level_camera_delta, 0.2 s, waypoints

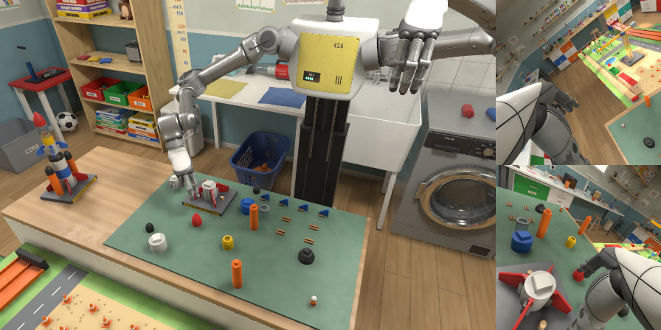R -215 734 872, 11 99 -2, 30 -5 -95, 104, tips 9 -10 133, 25 112 135, 7 110 135, -11 43 71. L 310 235 625, 0 100 0, 39 0 92, 104, tips 9 10 133, 25 -112 135, 7 -113 135, -11 -113 131. Base. Camera 830, -1 59 81, 100 1 0

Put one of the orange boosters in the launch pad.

R501496499500500500494t501504501i500497501m500493500r500500499 L500500500500500500500 B500500500
